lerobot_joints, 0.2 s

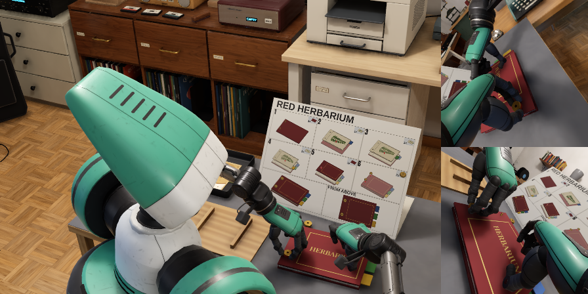R joints 67 31 -76 81 108 -39 -54, 535 37 26, 6 33 -94, 18 92 34, 30, tips 16 16 107, 16 78 108, 6 44 75, -10 40 66, -22 39 60. L joints 89 64 -103 124 63 -39 19, 424 114 34, 0 1 -100, -63 77 1, 13, tips 16 -33 123, 24 -61 125, 5 -61 125, -10 -40 61, -21 -40 55. Torso joints 236. Base. Camera -260 -784 1131, 41 72 -56, 84 -53 -7
{"right_j1.pos": 66.9, "right_j2.pos": 31.4, "right_j3.pos": -75.7, "right_j4.pos": 80.8, "right_j5.pos": 108.1, "right_j6.pos": -39.3, "right_j7.pos": -54.4, "right_grip.pos": 31, "right_thumb_x.pos": 15.7, "right_thumb_y.pos": 16.0, "right_thumb_z.pos": 106.8, "right_index_x.pos": 16.0, "right_index_y.pos": 77.8, "right_index_z.pos": 107.8, "right_middle_x.pos": 6.2, "right_middle_y.pos": 43.7, "right_middle_z.pos": 74.5, "right_ring_x.pos": -9.6, "right_ring_y.pos": 40.4, "right_ring_z.pos": 66.2, "right_little_x.pos": -21.5, "right_little_y.pos": 39.1, "right_little_z.pos": 59.7, "left_j1.pos": 88.9, "left_j2.pos": 63.7, "left_j3.pos": -103.3, "left_j4.pos": 123.9, "left_j5.pos": 62.9, "left_j6.pos": -39.4, "left_j7.pos": 18.8, "left_grip.pos": 13, "left_thumb_x.pos": 16.1, "left_thumb_y.pos": -33.3, "left_thumb_z.pos": 123.4, "left_index_x.pos": 24.4, "left_index_y.pos": -60.8, "left_index_z.pos": 125.3, "left_middle_x.pos": 5.5, "left_middle_y.pos": -61.4, "left_middle_z.pos": 124.9, "left_ring_x.pos": -9.6, "left_ring_y.pos": -40.3, "left_ring_z.pos": 60.9, "left_little_x.pos": -20.7, "left_little_y.pos": -39.9, "left_little_z.pos": 55.0, "t1.pos": 236.0, "forward.pos": 0.0, "left.pos": 0.0, "turn_left.pos": 0.0}

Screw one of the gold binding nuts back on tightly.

{"right_j1.pos": 66.0, "right_j2.pos": 31.2, "right_j3.pos": -75.3, "right_j4.pos": 80.1, "right_j5.pos": 108.9, "right_j6.pos": -39.2, "right_j7.pos": -55.9, "right_grip.pos": 31, "right_thumb_x.pos": 15.7, "right_thumb_y.pos": 15.0, "right_thumb_z.pos": 106.8, "right_index_x.pos": 16.0, "right_index_y.pos": 77.7, "right_index_z.pos": 107.9, "right_middle_x.pos": 6.2, "right_middle_y.pos": 43.7, "right_middle_z.pos": 74.6, "right_ring_x.pos": -9.6, "right_ring_y.pos": 40.4, "right_ring_z.pos": 66.3, "right_little_x.pos": -21.4, "right_little_y.pos": 39.1, "right_little_z.pos": 59.9, "left_j1.pos": 90.4, "left_j2.pos": 61.7, "left_j3.pos": -103.5, "left_j4.pos": 116.5, "left_j5.pos": 90.5, "left_j6.pos": -38.5, "left_j7.pos": -20.1, "left_grip.pos": 0, "left_thumb_x.pos": 17.4, "left_thumb_y.pos": -49.8, "left_thumb_z.pos": 117.6, "left_index_x.pos": 22.2, "left_index_y.pos": -50.5, "left_index_z.pos": 121.8, "left_middle_x.pos": 5.4, "left_middle_y.pos": -52.9, "left_middle_z.pos": 121.4, "left_ring_x.pos": -9.6, "left_ring_y.pos": -40.4, "left_ring_z.pos": 58.6, "left_little_x.pos": -20.9, "left_little_y.pos": -39.9, "left_little_z.pos": 53.7, "t1.pos": 235.8, "forward.pos": 0.0, "left.pos": 0.0, "turn_left.pos": 0.0}
